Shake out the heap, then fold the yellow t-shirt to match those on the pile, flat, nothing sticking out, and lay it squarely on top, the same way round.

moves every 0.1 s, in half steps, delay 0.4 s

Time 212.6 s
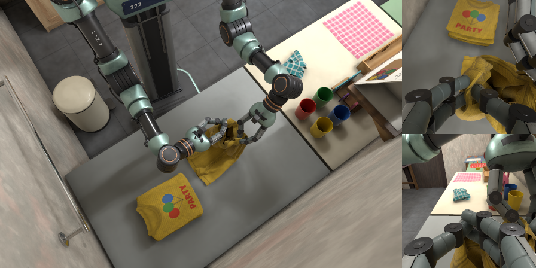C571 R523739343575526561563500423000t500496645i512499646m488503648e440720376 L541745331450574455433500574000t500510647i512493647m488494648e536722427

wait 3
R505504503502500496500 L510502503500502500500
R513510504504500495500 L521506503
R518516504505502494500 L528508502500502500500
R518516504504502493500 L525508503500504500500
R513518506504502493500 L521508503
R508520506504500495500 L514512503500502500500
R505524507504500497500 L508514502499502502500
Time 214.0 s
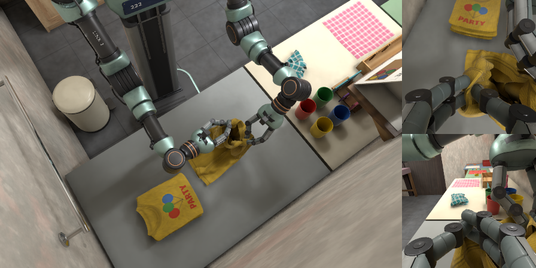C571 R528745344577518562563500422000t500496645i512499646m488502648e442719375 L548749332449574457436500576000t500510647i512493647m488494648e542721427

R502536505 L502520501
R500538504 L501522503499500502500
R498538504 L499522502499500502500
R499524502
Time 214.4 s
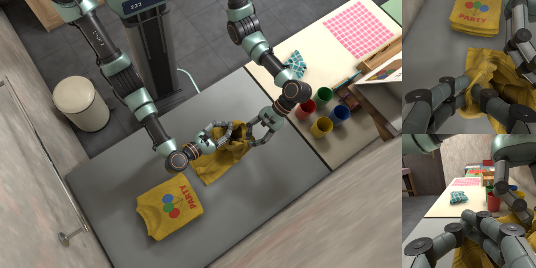C571 R530752344577517562563500422000t500496645i512499646m488502648e443717373 L550752331448573456436500577000t500510647i512493647m488494648e543721427

R499508502 L499504502
hold
hold
hold
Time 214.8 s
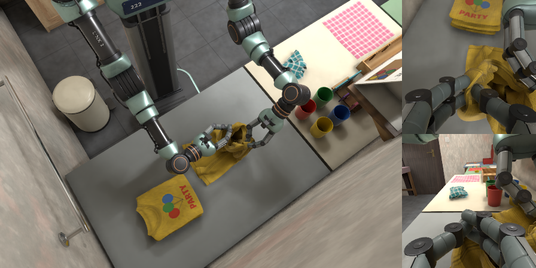C571 R530760345577517562563500422000t500496645i512499646m488502648e445714369 L550757331447572456436500577000t500510647i512493647m488494648e544721428

hold
hold
hold
hold
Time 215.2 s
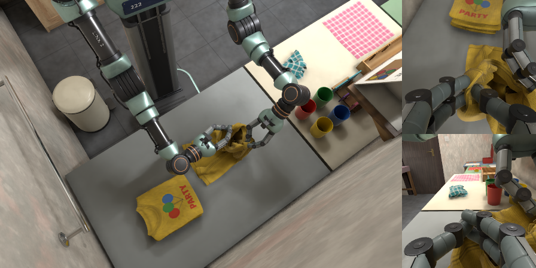C571 R530760345577518562563500422000t500496645i512499646m488502648e445713367 L550757331447572455436500577000t500510647i512493647m488494648e544721428

hold
R489496508497502501500 L494496499
R480494514 L489496495499500502500
R474494521498504504500 L487496491
R475492519498504504500 L487496491
R475494519498504504500 L487496491497500501500
R476494517 L489496490
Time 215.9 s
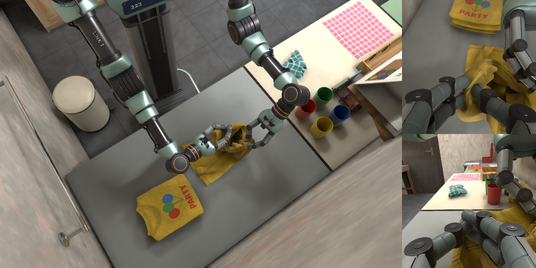C571 R529760345577519561562500422000t500496645i512499646m488502648e445714369 L550757331447572455436500577000t500510647i512493647m488494648e543721428

R476494517496502503500 L489498490
R476494517496504503500 L490496493
R476494517 L488496492499500502500
R478494518499502502500 L488496492
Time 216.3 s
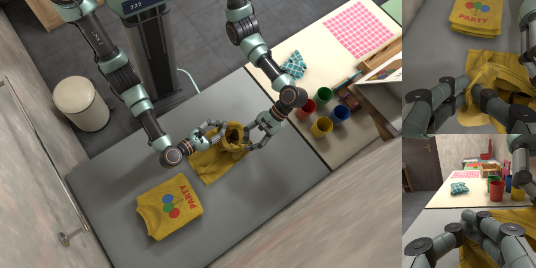C571 R524759349578521559560500420000t500496645i512499646m488502648e439722379 L547757329446571455436500577000t500510647i512493647m488494648e542720426

R478494518498502504500 L488498492
R475496519498504504500 L488498492
R475494519496504503500 L488496492497500501500
R478494518496504503500 L488496492
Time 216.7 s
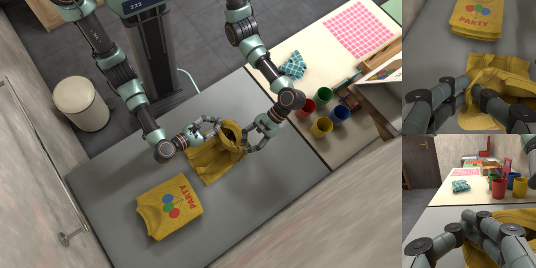C571 R520758352579524557558500419000t500496645i512499646m488502648e435726386 L545757327445570454436500577000t500510647i512493647m488494648e541720425

R486494511
hold
hold
R499500502
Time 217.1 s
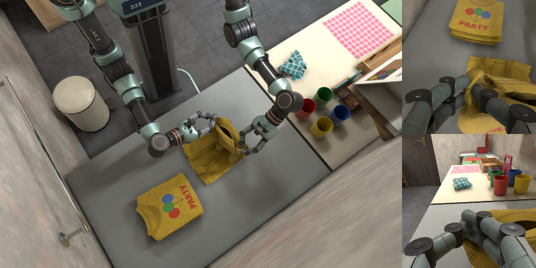C571 R515758355580527554556500417000t500496645i512499646m488503648e431729392 L543757325445569454436500577000t500510647i512493647m488494648e540720423

hold
hold
hold
R497500501
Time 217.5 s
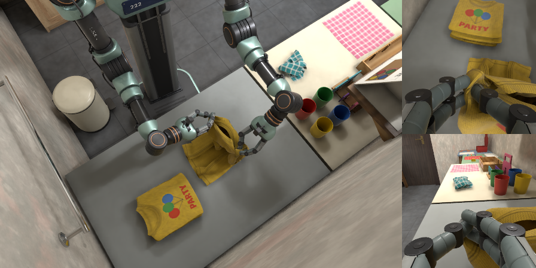C571 R514757356580528553556500417000t500496645i512499646m488503648e430729394 L543757324445569454436500577000t500510647i512493647m488494648e539719423

hold
R499500502
hold
hold
R487500496498500504500 L487502494499498502500
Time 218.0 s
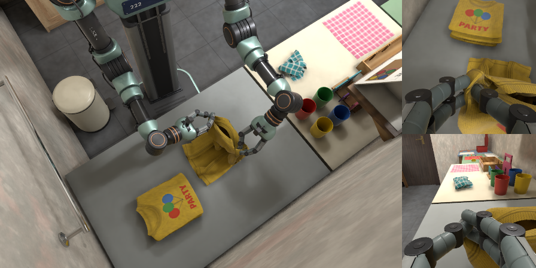C571 R514758356580528553556500417000t500496645i512499646m488503648e430729394 L543757324445569454436500577000t500510647i512493647m488494648e539719423

R476504486497500505500 L476506486496498505500
R469506481497500505500 L469510482495498506500
R469506481496500505500 L469510482495498506500
R470506483495500506500 L470510483496498505500
R474508485495500506500 L474510485496496505500
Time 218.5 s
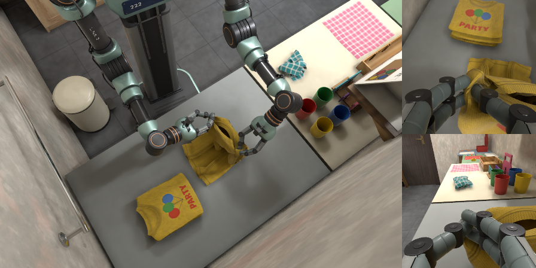C571 R513758356580528553556500417000t500496645i512499646m488503648e429729394 L542757324445569453436500577000t500510647i512493647m488494648e539719423

R474510485496500507500 L476512486495496506500
R476510486496500507500 L475512488495498506500
R478510487495500506500 L478512487496498505500
R479512488495500506500 L478514487496496503500
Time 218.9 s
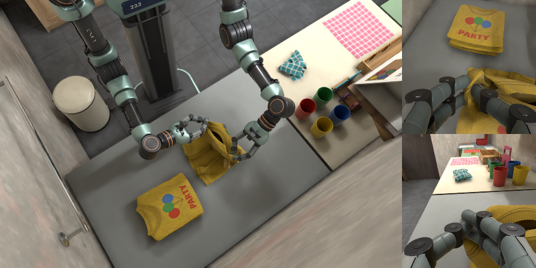C571 R507760352578533552556500417000t500496645i512499646m488503648e425730391 L536759320442565450435500576000t500510647i512493647m488494648e536719421

R479512488495500506500 L479514488496496503500
R478514489496500507500 L478516489496496503500
R478514489495500506500 L480514490496496503500
R481516489495500506500 L482516491497494501500
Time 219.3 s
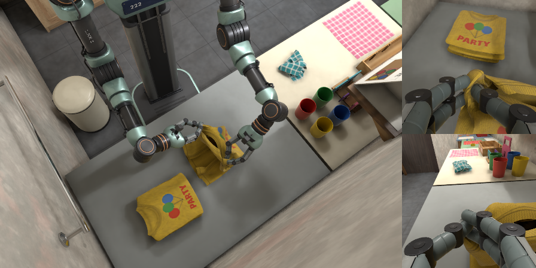C571 R502762348577538551556500417000t500496645i512499646m488503648e422730389 L531762317441561447433500574000t500510647i512493647m488494648e533719420

R483516489495500506500 L484516492497494501500
R484518492496500507500 L484518492496496503500
R484518492496500507500 L484518492496496503500
R488518492497500505500 L486516493496496503500
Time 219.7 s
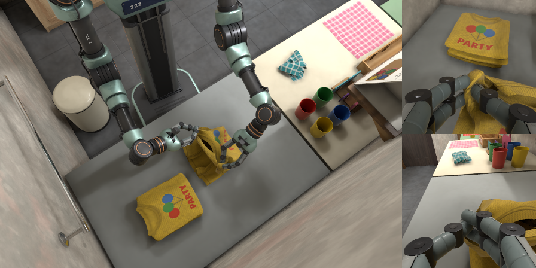C571 R498766346575544550556500417000t500496645i512499646m488503648e420729388 L527766314441559444431500573000t500510647i512493647m488494648e531719419

R491512496496500503500 L490510497
hold
L502498501
L501498503
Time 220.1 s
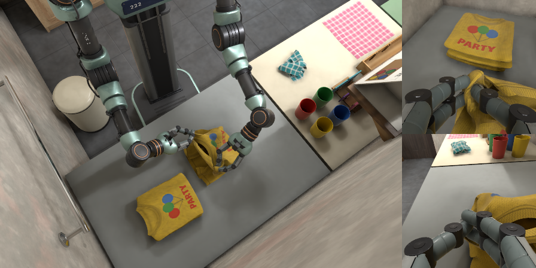C571 R495770343573548549556500417000t500496645i512499646m488503648e419729386 L524770311442557441429500570000t500510647i512493647m488494648e529719419

hold
hold
R501496503
hold
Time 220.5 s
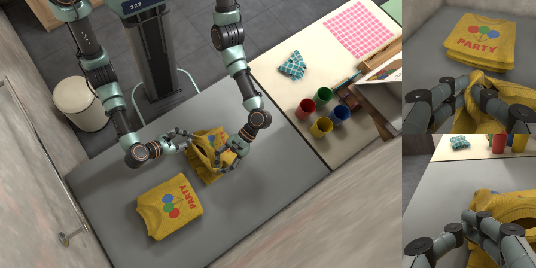C571 R494772342572550548555500417000t500496645i512499646m488503648e418729386 L522771311442556440428500570000t500510647i512493647m488494648e528719418

hold
R501498503
hold
hold
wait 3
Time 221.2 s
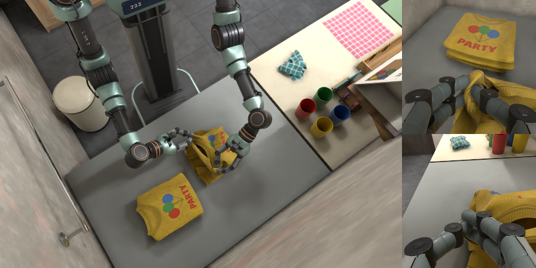C571 R494771342572550548556500417000t500496645i512499646m488503648e418729386 L522771311442556440428500570000t500510647i512493647m488494648e528719418

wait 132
R496506500499500502500 L496504500
R490512497498500504500 L492510498499498502500
R488514497498500504500 L491514496499496502500
R488514497498500504500 L491514496499496502500
R488516497498500504500 L490514497497496501500
R487516498496500503500 L490514497
R489514499496500503500 L490514497500496500500
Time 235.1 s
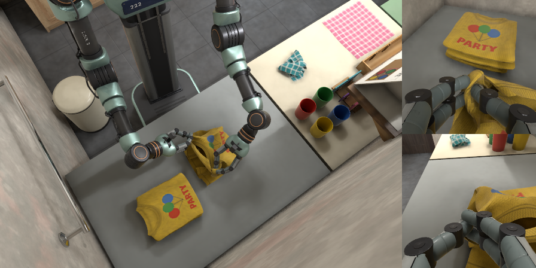C571 R493773342571551548555500417000t500496645i512499646m488503648e418729385 L522773310442555440428500569000t500510646i512493647m488494648e528719418

R489514499498500504500 L490512497500496500500
R490516497497500505500 L490514497497496501500
R488516497 L490514497497496501500
R490516497496500503500 L491512496
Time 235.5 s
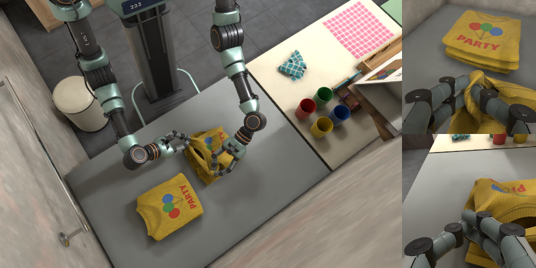C571 R491777341570554547556500417000t500496645i512499646m488503648e417729385 L520777309443554438426500567000t500510646i512493647m488494648e528718417

R490514497498500504500 L493512496499496502500
L494508499
R496502500
hold
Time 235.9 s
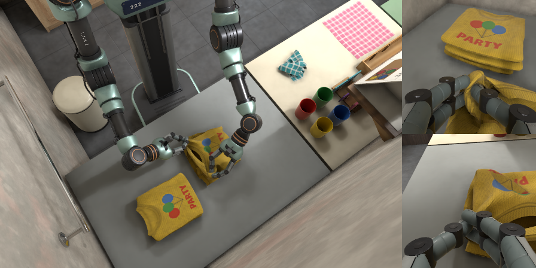C571 R488780340569556546555500417000t500496645i512499646m488503648e417728384 L518780308445553436424500565000t500510646i512493647m488494648e527718416

L501496503
hold
hold
hold
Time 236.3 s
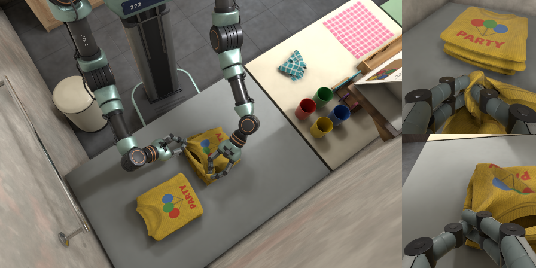C571 R487782339568557546556500417000t500496645i512499646m488503648e416728383 L517782308445553435423500564000t500510646i512493647m488494648e527717415

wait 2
R501504503497500501500 L499502502
R502512501496500505500 L499508502
R500516500497500505500 L499510502
R500516500497500505500 L499510502
R499516502496500505500 L498512504
R501516503496500505500 L498512504
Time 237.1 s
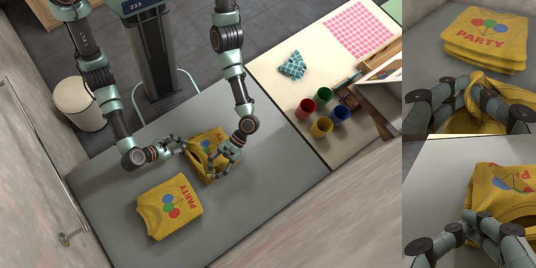C571 R487783339568558545556500417000t500496645i512499646m488503648e416728383 L517782308445553435423500564000t500510646i512493647m488494648e527717415

R500518500497500505500 L498510504
R500516500497500505500 L498510504
L498506504
R499502502
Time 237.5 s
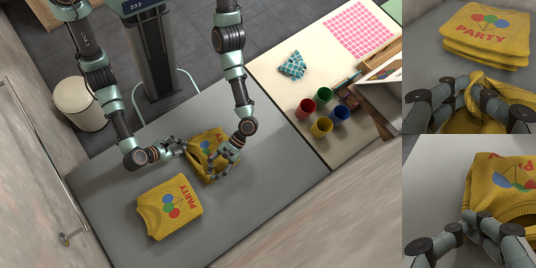C571 R487787339566562544555500417000t500496645i512499646m488503648e418728383 L516785308445553435423500564000t500510646i512493647m488494648e529715413

hold
hold
hold
hold
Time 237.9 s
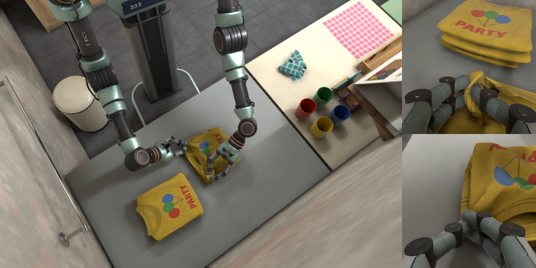C571 R487790339564564543556500417000t500496645i512499646m488503648e419728383 L516787308445553435423500564000t500510646i512493647m488494648e530713410

hold
L498498504
hold
hold
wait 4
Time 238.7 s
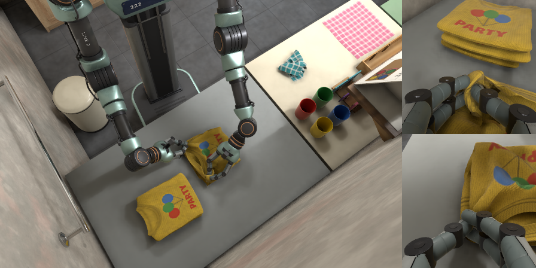C571 R487790338564564543555500417000t500496645i512499646m488502648e419728383 L516787308445553435423500564000t500510646i512493647m488494648e530713410

hold
Rt500508495i500495496m500492495 Lt500490495i500507497m500508496
Rt500496498i500507499m500504498 Lt500501498i500496499m500496498
Rt500485500i500517500m500515499 Lt500512499i500486499m500486499
Rt500483502i500515501m500514500 Lt500514499i500484499m500484499
Rt500486502i500516502m500515501 Lt500514500i500486500m500486500
Ri500509501 Lt500506500i500493500m500493500
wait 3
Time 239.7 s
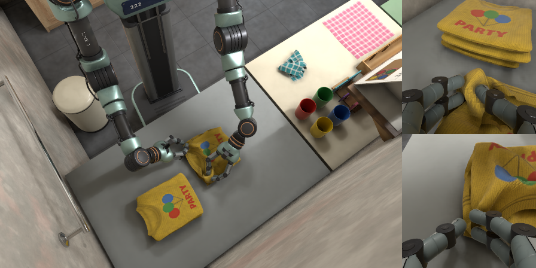C571 R487790339564564543556500417010t500485645i512511646m488512646e419728383 L516787308445553435423500564018t500518645i512484646m488484647e530713410

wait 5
L502496496500498500500
L504496491500494500500
L505494489500492500500
L504496491500492500500
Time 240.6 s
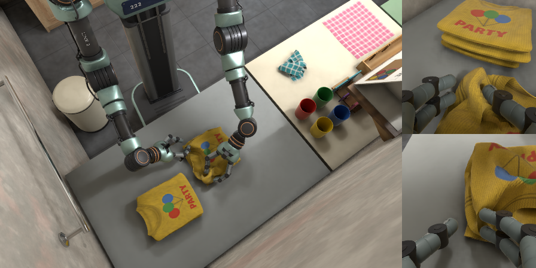C571 R487790339564564543556500417025t500478646i512520647m488520647e419728383 L516787308445553435423500564031t500524645i512477646m488477647e530713410

L506494492498492499500
L506494492498490499500
L504494495500490500500
L504492495500492500500
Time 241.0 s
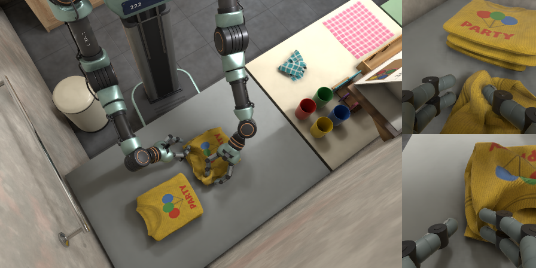C571 R487790338564564543556500417025t500478646i512520647m488520647e419728383 L517787305448553433421500561031t500524645i512477646m488477647e530711409

L506488496501494498500
L506484496
L506480501503498499500
L510474503503498499500
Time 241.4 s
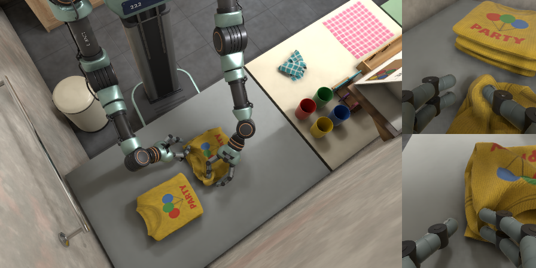C571 R487790338564564543556500417025t500478646i512520647m488520647e419728383 L518787303453553430417500556031t500524645i512477646m488477647e529712409

R499492502 L513472506503498499500
R497486501 L513472509504500497500
R494480499 L514472512507498495500
R490474497 L514472512510498494500
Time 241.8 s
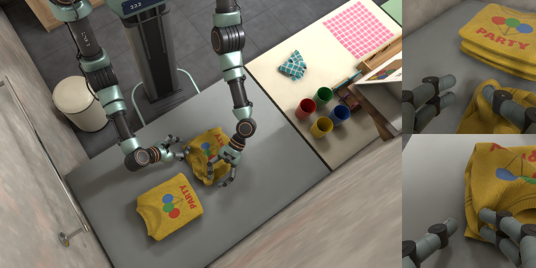C571 R487790338564564543556500417025t500478646i512520647m488520647e419728383 L520784302455554429416500554031t500524645i512477646m488477647e528714411

R488470497 L514472516512498495500
R489468495499498502500 L519472520512498493500
R488468492496494505500 L520474528512496493500
R488466488491490509500 L524470532512496493500
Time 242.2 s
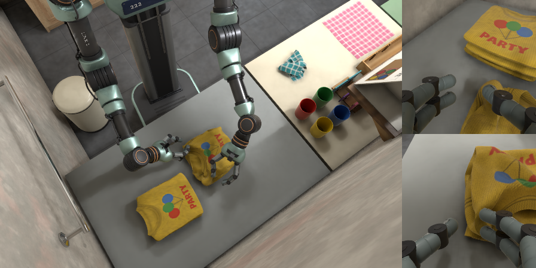C571 R487787338564564543555500417025t500478646i512520647m488521647e418728383 L523779304457558431415500553031t500524645i512477646m488477647e526717415

R487466485490488511500 L527472536512496493500
R487464480490488511500 L530470539512498493500
R485462477490488511500 L531472542512498493500
R485460472490488511500 L533470545512498493500
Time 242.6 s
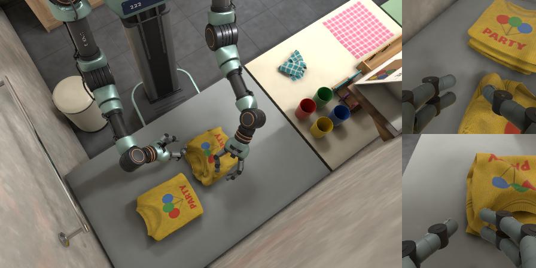C571 R484781336561566543558500418025t500478646i512520647m488521647e416728383 L527774308462566436414500551031t500524645i512477646m488477647e523720419

R484460470492488512500 L533470550512498493500
R484458465490488511500 L534468552512498493500
R481454462489488513500 L536468558514498494500
R480456463490490511500 L534470557512498493500
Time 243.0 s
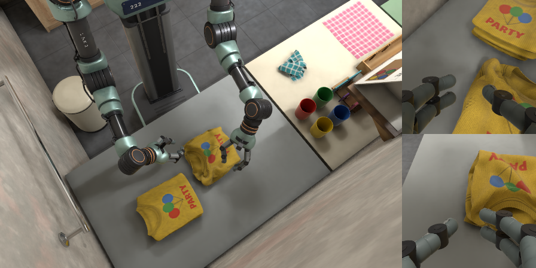C571 R481774332552574543564499423025t500478646i512520647m488521647e417727380 L533768316467573441413500549031t500524645i512477646m488477647e522723424

R487472476495494506500 L524482538509498495500
L508492515
R499498502
hold
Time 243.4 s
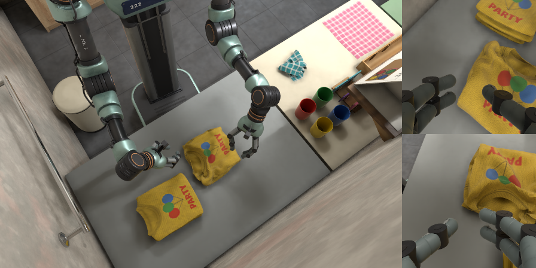C571 R477766324542581541570500429025t500478646i512520647m488521647e419724373 L541762327471580448412500548031t500524645i512477646m488477647e524725429

hold
hold
R505500503499502502500t500492500i500508500m500508500 L497506510506492505500t500509500i500492500m500491500
R511502501497504501500t500484500i500517500m500516500 L496514518513482511500t500510500i500490500m500490500
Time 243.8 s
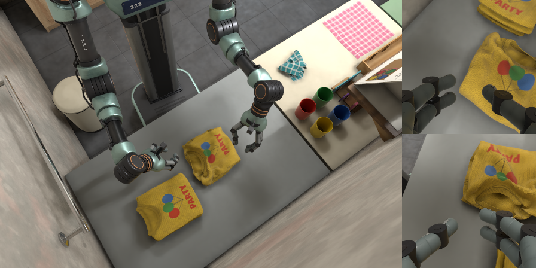C571 R476764322540582541572500430025t500478646i512520647m488521647e420722370 L543761330473582449412500547031t500524645i512477646m488477647e525726431

R513504500497504501500t500477500i500524500m500523500 L493518523515476514500
R513504500497506501500t500474500i500526500m500526500 L494518522517476515500
R513504502499506502500 L492518521517476515500
R513504502496506503500 L493518519517478515500
R513504500496506503500i500504499 L493518519517478515500
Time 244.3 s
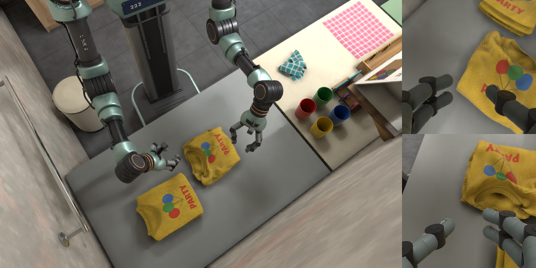C571 R477764322540582540571500429039t500471646i512527647m488527647e421723371 L543763331473583452409495542042t500531646i512471646m488471647e525726431

R513504500497506501500 L494516517515478514500
R513504502499504502500 L495518515516476512500
R513504502497504501500 L493518514518476513500
R513504500497506501500 L493518514517478515500
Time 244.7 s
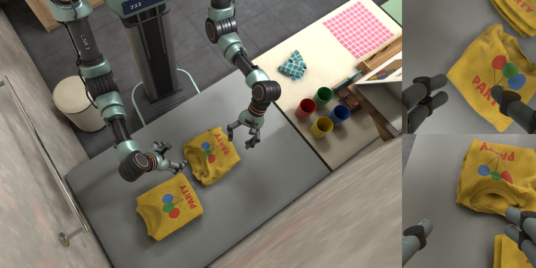C571 R480765321541583537568500427088t500447646i512551647m488551647e422723372 L541767336472586457405481525050t500534645i512467646m488467647e524727432

R513504502497506501500 L493518514517478515500
R513502502499506502500 L496518513515478514500
R513504502497506501500 L495518511515476514500
R512504499497506501500 L496518509515476514500
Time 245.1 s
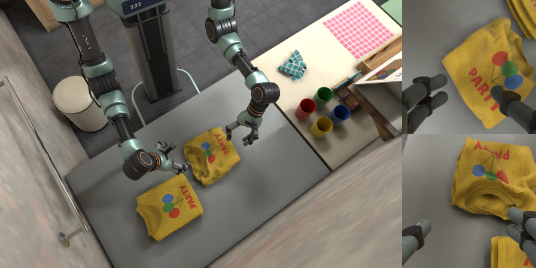C571 R482767321541584535565499424090t500446646i512553646m488553647e424723373 L540771339470588463405470506050t500534645i512467646m488467647e524727432

R513504502497506501500 L496518509518476513500
R513504500499506502500 L496518509518478513500
R513504502496506503500 L496520509517478515500
R513504500 L496520507515478514500
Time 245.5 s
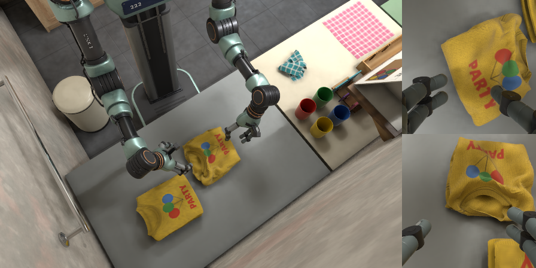C571 R485768321542585532562499421090t500446646i512553646m488553647e426723374 L539775341466588468409460486050t500534645i512467646m488467647e525727432

R513504502497506501500 L497518505514478513500
R512504499499506502500 L496518505509486509500
R511504501499506502500 L496518505
R513504502497506501500 L495520502
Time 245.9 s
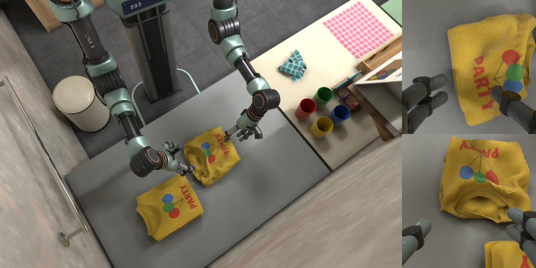C571 R488769320542586529559499419090t500446646i512553646m488553647e428723375 L538779343462589473418454466050t500534645i512467646m488467647e527726431

R513504502497506501500 L495520502
R513502500497504501500 L493518501
R513504500497504501500 L491518500
R513504502496506503500 L490520497
